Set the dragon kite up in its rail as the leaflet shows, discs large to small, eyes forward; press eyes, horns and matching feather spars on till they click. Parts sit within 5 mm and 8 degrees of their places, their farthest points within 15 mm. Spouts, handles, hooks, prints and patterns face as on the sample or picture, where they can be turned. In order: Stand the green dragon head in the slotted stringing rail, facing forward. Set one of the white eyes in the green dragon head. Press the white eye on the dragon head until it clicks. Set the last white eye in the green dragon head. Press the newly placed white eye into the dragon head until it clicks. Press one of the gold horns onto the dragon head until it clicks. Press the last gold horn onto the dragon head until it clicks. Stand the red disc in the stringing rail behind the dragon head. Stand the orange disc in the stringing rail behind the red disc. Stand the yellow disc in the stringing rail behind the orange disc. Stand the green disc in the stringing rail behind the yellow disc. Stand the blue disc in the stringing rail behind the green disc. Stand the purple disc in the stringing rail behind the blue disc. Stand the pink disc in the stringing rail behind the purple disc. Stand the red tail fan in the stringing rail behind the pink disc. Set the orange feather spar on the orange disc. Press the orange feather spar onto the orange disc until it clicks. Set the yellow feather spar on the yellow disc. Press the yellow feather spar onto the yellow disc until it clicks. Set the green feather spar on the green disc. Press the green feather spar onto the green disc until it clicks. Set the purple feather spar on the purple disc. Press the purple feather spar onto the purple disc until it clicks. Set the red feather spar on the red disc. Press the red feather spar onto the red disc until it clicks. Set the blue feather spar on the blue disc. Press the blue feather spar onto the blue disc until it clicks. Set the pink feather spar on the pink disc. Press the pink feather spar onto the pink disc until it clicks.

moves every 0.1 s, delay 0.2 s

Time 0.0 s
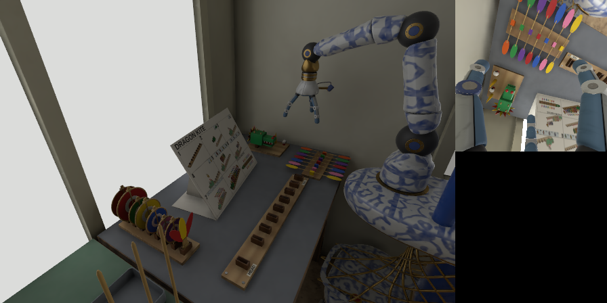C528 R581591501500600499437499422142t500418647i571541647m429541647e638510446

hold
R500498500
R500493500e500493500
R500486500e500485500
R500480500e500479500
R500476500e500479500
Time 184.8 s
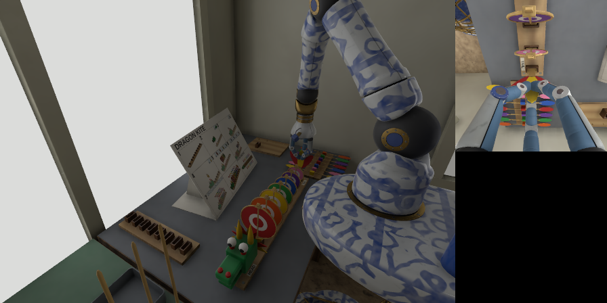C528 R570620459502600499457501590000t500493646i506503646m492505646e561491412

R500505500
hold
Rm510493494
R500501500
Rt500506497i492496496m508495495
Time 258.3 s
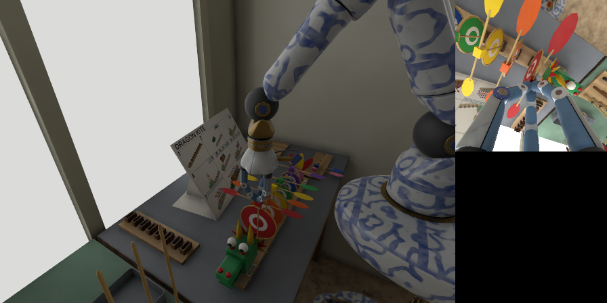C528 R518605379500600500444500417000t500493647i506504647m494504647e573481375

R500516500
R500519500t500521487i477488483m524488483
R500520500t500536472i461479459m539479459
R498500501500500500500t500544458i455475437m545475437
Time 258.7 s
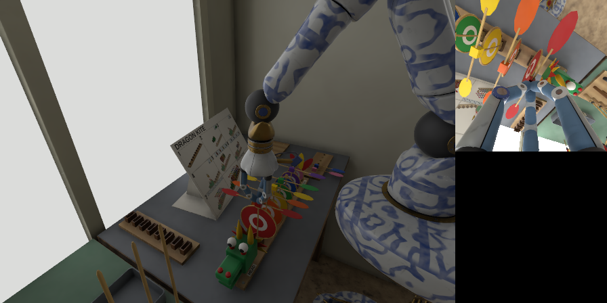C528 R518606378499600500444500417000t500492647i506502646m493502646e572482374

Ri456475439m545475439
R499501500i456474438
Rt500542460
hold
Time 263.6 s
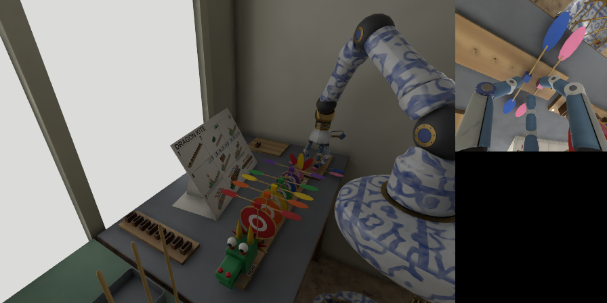C528 R594639482496600494444493418034t500475647i521512647m479512646e602511436

hold
R500502500
hold
Rt500506500i495497500m504498500
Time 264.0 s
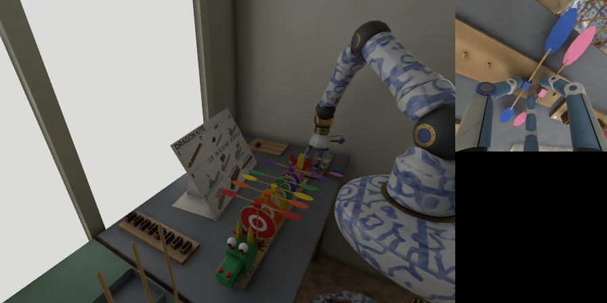C528 R595644482496600493444492418034t500475647i521512647m479512646e602515438

hold
Rt500506500i495497500m504498500
Rt500501500i495497500m504498500
Ri495497500m504498500
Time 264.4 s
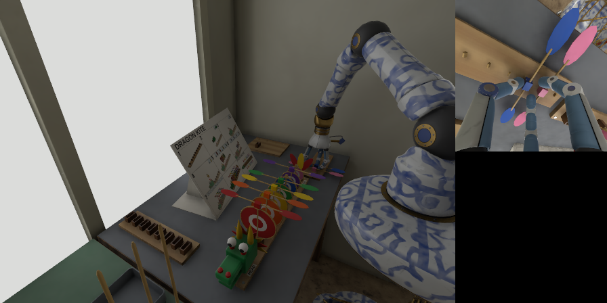C528 R595644482496600494444492418027t500479647i519511647m481511647e602515438

Rt500500499i495497500m504498500
Ri495497499m504497500
Ri495497499m504497500
Ri495497500m504497500
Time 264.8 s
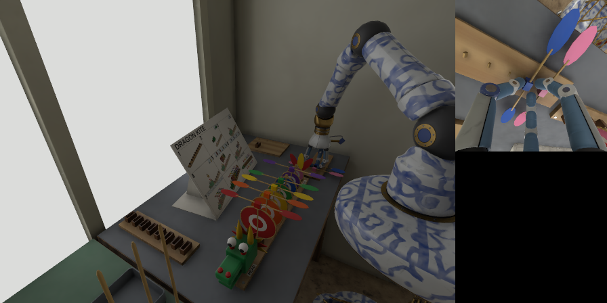C528 R595644482496600494444492418019t500479647i513508647m485509647e602515438

Ri501500500m505498500
Ri501500500m505498500
Rm505497500
Rt500504499i494497498m503497498
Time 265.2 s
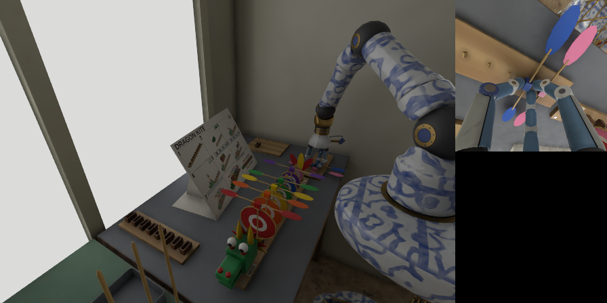C528 R595644482496600494444492418013t500479647i509506647m489506647e602515438

Rt500507497i490494495m506495495
Rt500510496i487492493m509494493
hold
hold
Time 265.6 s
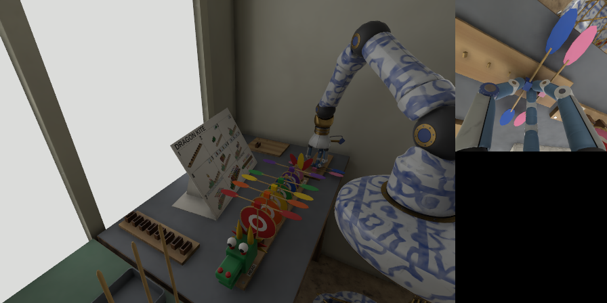C528 R595644482496600494444492418009t500479647i507505646m493505646e602515438

hold
R500493500
R499486499
R499482498
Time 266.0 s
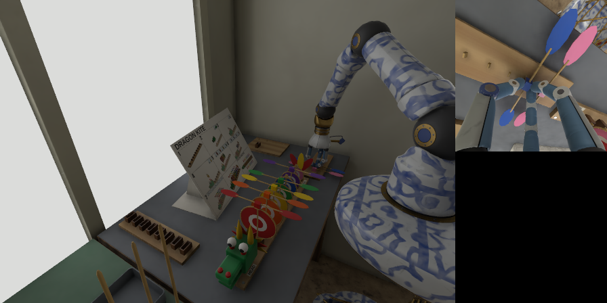C528 R595644482496600494444492418007t500480647i506504645m493504645e602515438

R499480498
R497474495
R494468492e493476482
R492467487e492475479
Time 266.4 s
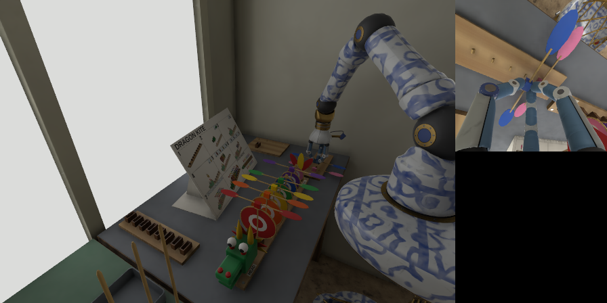C528 R594637481496600494444493418007t500480646i505504645m493504645e602510435

R490467484e495474477
R487468478500499499500
R484469472
R480472465
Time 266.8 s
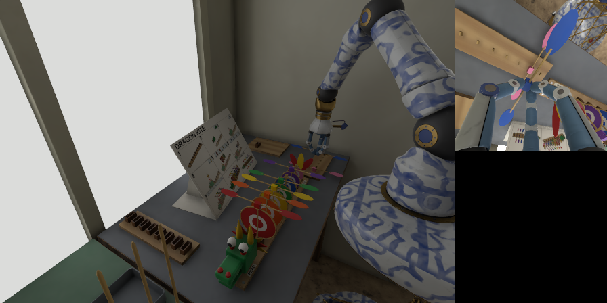C528 R591623476496600494444493418007t500480646i505504645m493504645e600499427

R477475461499500501500
R474479457
R472483456
R470487456499499500500
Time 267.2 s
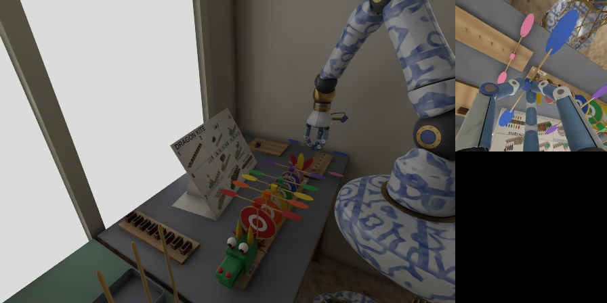C528 R583611462496600495445494417007t500480646i505504645m493504645e597487413

R468490458
R466493459
R463495460
R462497464
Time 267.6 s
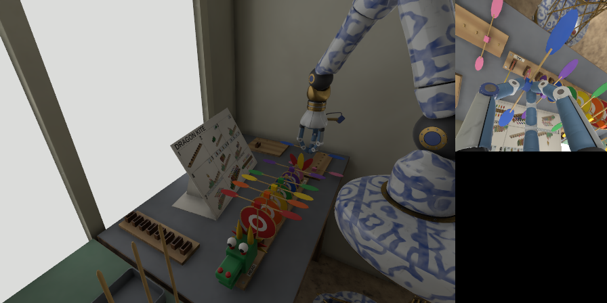C528 R570605444497600495445494417007t500480646i505504645m493504645e595480399

R464501469
R470505477499499501500
R478508485
R487510492
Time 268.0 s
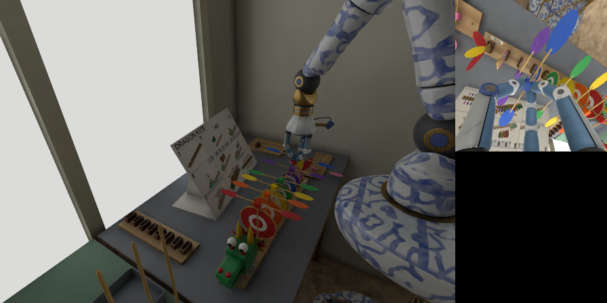C528 R555604428497600494445494417007t500480646i505504645m493504645e590478392

R493510495
R496511498
R498512498500500500500
R499507500
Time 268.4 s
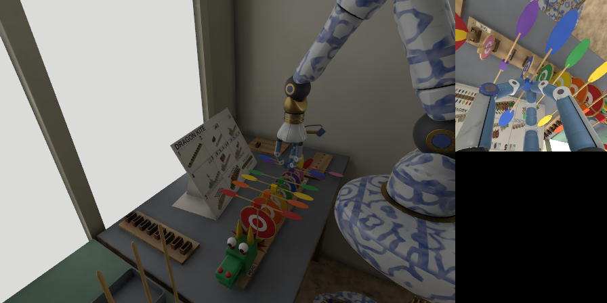C528 R548608423496600494446493416007t500480646i505504645m493504645e586480393

R500502500
hold
hold
R498502502500500496500
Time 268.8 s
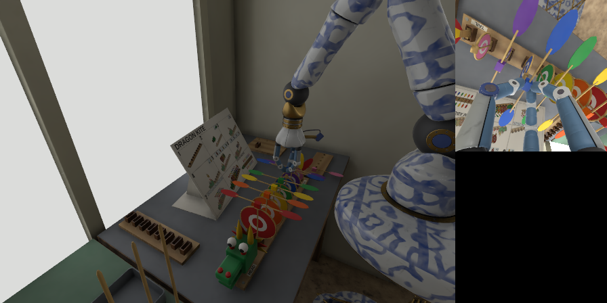C528 R547611423497600494446493416007t500480646i505504645m493504645e584482395

R497505504500500493500
R497508503500500495500
R499510501
R500509500
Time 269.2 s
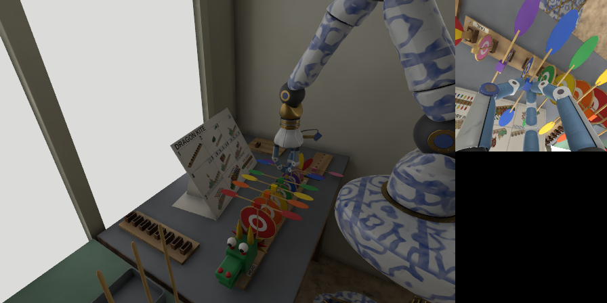C528 R547612424502600493446495416007t500480646i505504645m493504645e581483395

R500508500
hold
hold
hold
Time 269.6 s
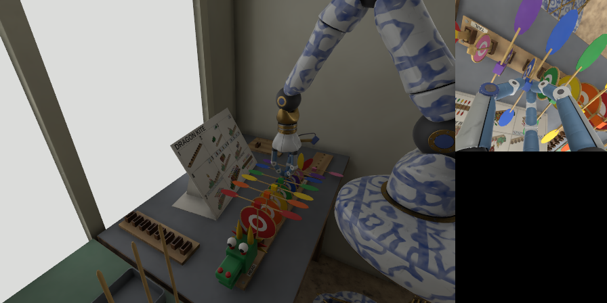C528 R547616424503600493446496416007t500480646i505504645m493504645e578485398

hold
hold
hold
R500501499
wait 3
Rt500505498i496497497m504497497
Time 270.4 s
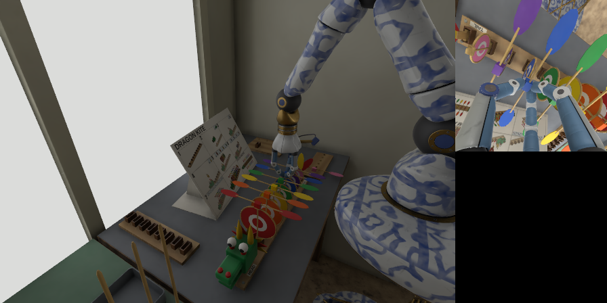C528 R547616424503600494446496416008t500480646i506504645m493504645e578485398

Rt500499500i499500500m501500500
Ri501500500m499500500
Rt500498500i502501500m499501500
Rt500498500m498501500
Rt500498500i502501500m498501500
Rt500495500i510505501m491505501
Rt500497500i511506501m490505501
Rt500499500i510505501
Rt500502500m495503500
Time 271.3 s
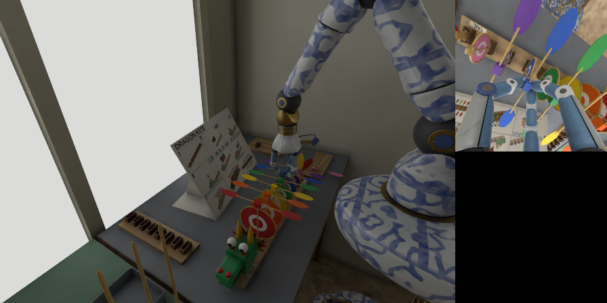C528 R547617424503600494446496416016t500475647i509506646m490506646e578485398

R500497500t500504500
R500490500
R502486501502500501500t500505500i496497500m504498500
R504486504505500502500t500505500
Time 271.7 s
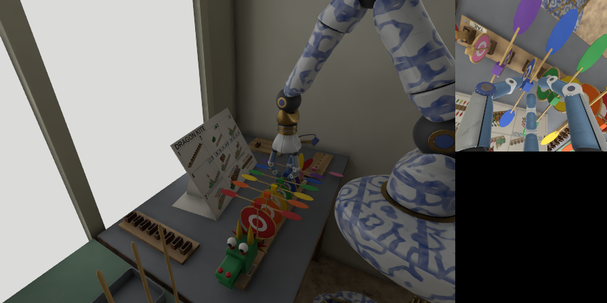C528 R547616424503600494446496416030t500475647i519511647m481511646e578485397

R504490504506500503500t500505500i496497500
Rt500505500i495497500m504497500
Rt500505500i495498500m504497500
Rt500505500i495497500m504497500
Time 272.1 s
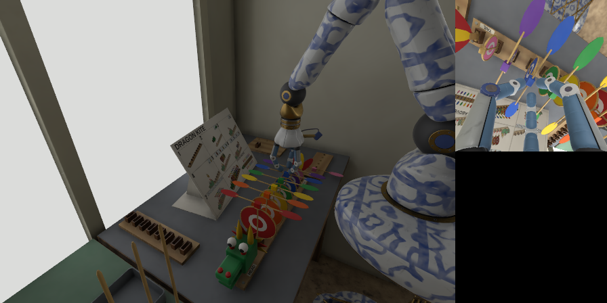C528 R548611425500600499446499416020t500481647i516509647m484509647e582482393

Rt500505500i495497500m504497500
Rt500505500i495497500m504498500
Rt500505500i495497500m505498500
R500504500t500505500i495497500m505498500
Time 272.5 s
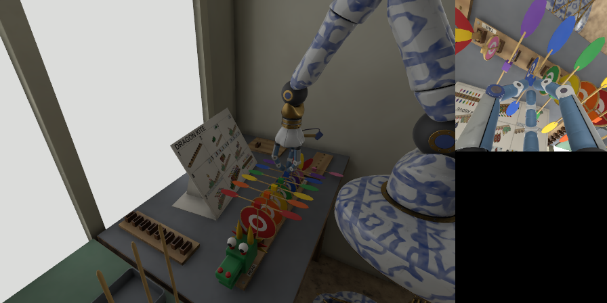C528 R548611425500600500446500416009t500487647i510506647m489506647e582481393

R500508499t500505500m505497500
R500511499t500504498i494497497m505497497
R499511499t500505498i493496496m506496497
R500514500t500510495i487494493m511494493
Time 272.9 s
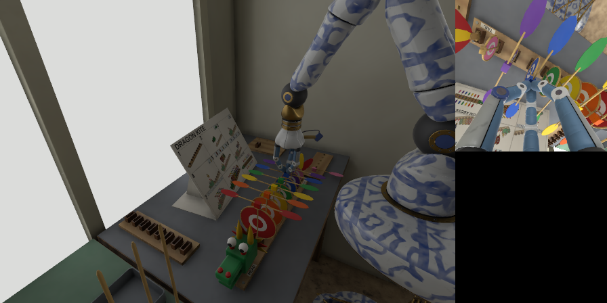C528 R548612425500600500446500416000t500492647i507504648m493504648e581482394

R499518501t500528482i468483473m531483474
R500519501t500540465i457476447m542476448
Rt500542458i455475437m544475438
R498500501t500541459m544476439
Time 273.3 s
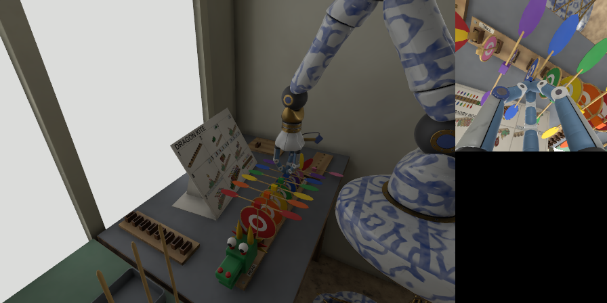C528 R548614425499600501446500416000t500493647i505502645m494502645e580483395

R498501501500500500500t500541460i455474439
Ri456474438
Rm544475440
hold
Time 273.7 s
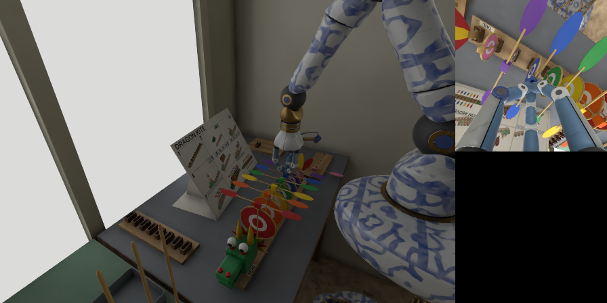C528 R547614425499600501446500416000t500495646i504502645m495502645e580483394

R500500500i456475438m543475439
R501499500t500540460
Rt500539462i457475441m542476442
R501497501t500527476i467481463m533481464
R502494500499500499500t500500495i494496492m506497492
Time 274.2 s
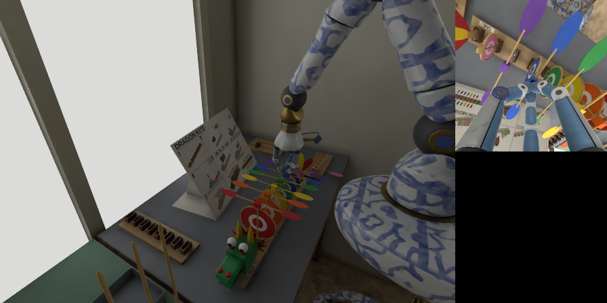C528 R547614425499600501446500416000t500495646i504503645m495502645e581483394

R502490500t500482501i516509502m485509502
R502487501t500483502i517511503m484511503
R506488503i515510504
R513490508t500494501
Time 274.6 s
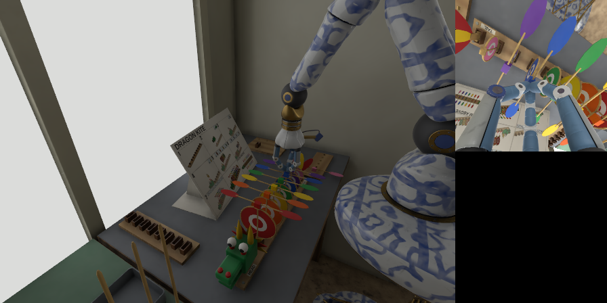C528 R548611425500600500446500416001t500489644i506502643m493502643e582482393

R524491515
R534491522
R539492528
R541495532500501500500
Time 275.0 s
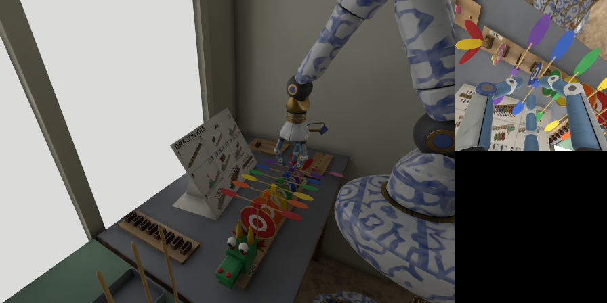C528 R554607429500600500446500416033t500475647i521512647m479512647e587479392

R540499535
R538503537
R534509539
R531514540501501499500
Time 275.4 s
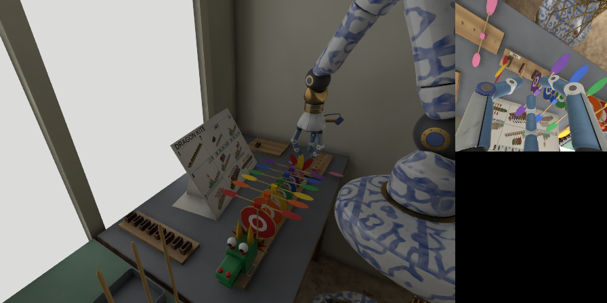C528 R571605442499600499445499417033t500475647i521512647m479512647e595479396

R527521539
R522527538
R516534536
R511539531
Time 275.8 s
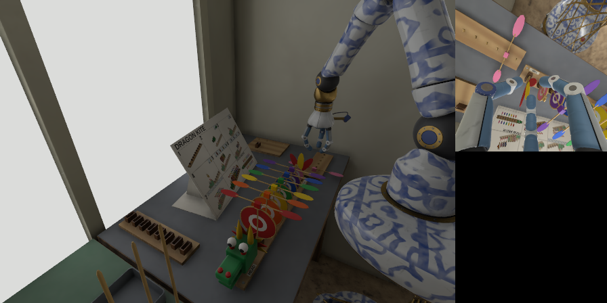C528 R584610459500600499444499417033t500475647i521512647m479512647e598485409

R506539523
R502534515501501500500
R500525508
R500518504e493513510
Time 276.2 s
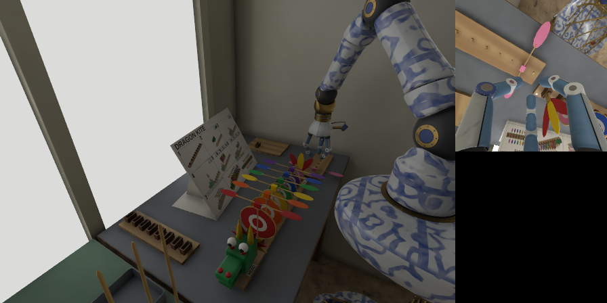C528 R590626472500600499444499417033t500475647i521512647m479512647e599497425

R500516502e493511508
R500515502e497510508
R499509501e499507505
Re500502501
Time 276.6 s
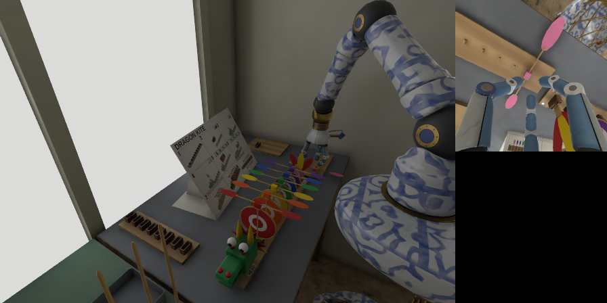C528 R590635475500600500443500418033t500475647i521512647m479512647e597504430

R500500499
hold
R500502500
R499507500
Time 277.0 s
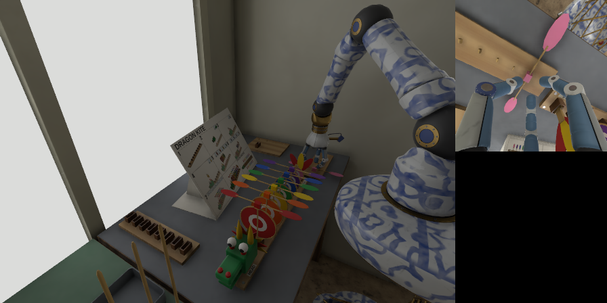C528 R590638475500600500444500417033t500475647i521512647m479512647e597506432

R499513500
R500514500
R501512499
R500507499
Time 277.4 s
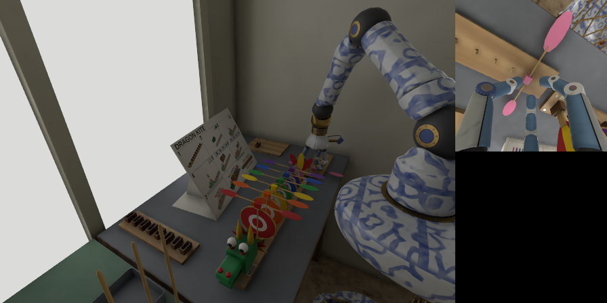C528 R590641475500600500444500417033t500475647i521512647m479512647e596508433

R500502500
R500500500
Rt500503500i496498500m503498500
Rt500505500i495497500m505497500
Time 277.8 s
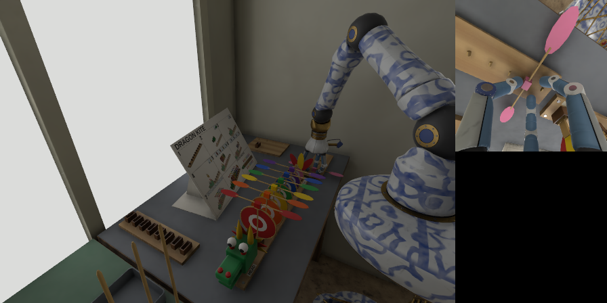C528 R590644475500600500444500417033t500475647i521512647m479512647e596510435

Rt500505500i495497500
Rt500503500i495497500m505497500
Rt500499500i495497500m505497500
Ri495497500m505497500
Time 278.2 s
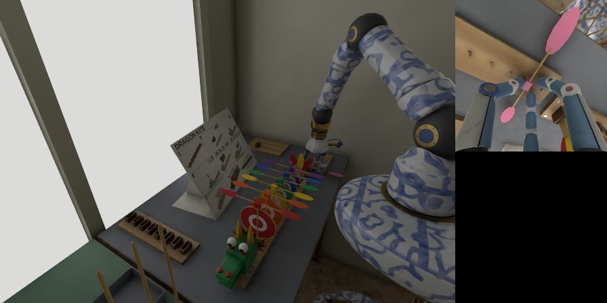C528 R590644475500600500443500418024t500479647i517510647m483510647e596510435

Ri495497499m505497499
Ri495497499m505497499
Ri495497500m505497500
Ri496498500m504498500
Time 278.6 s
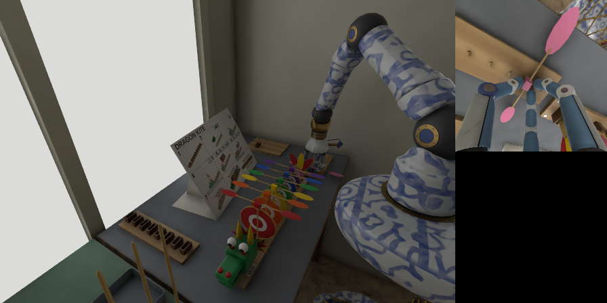C528 R590644474500600500444500417017t500477647i511506647m489507647e596510435

Ri496498500m504498500
Ri495497500m505497500
Rt500505498i496497497m504497497
Rt500508497i492495494m508495494
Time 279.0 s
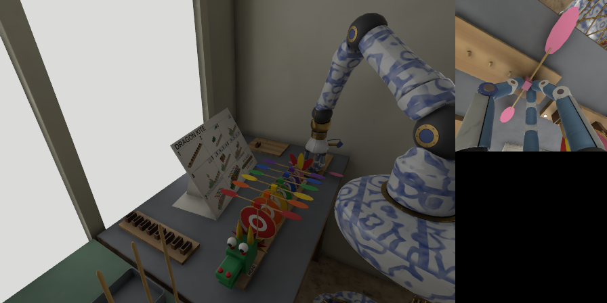C528 R590644474500600500444500417011t500477647i507504647m493504647e596510435

Rt500511496i489494492m511494492
Rm510495493
hold
hold
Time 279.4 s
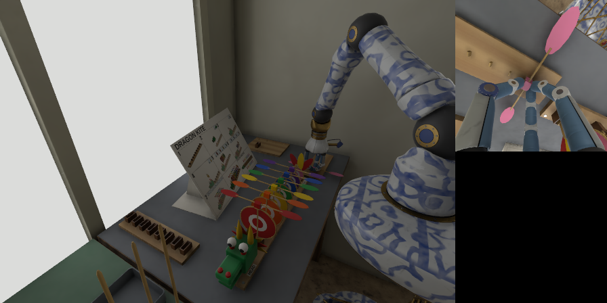C528 R590644474500600500443500417007t500479646i506503646m494503646e596510435

R500492500
R500482499m510494494
R499472498
R497464498
